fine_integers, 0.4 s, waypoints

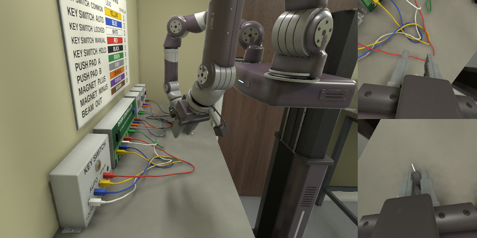R 299 -176 20, -38 46 -81, 78 62 -2, 16. L 340 180 171, 28 -51 -82, -87 -50 2, 31. Base. Camera 364 727 419, -2 -93 -36, -100 1 4
29907,-17600,2004,-11084,-22881,-3440,1580,33999,17984,17097,23636,-13600,7380,3080,0,0,0

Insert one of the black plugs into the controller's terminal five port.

29857,-17580,1658,-11154,-22923,-3457,1580,33953,18062,17085,23631,-13600,7389,3079,5,-5,1
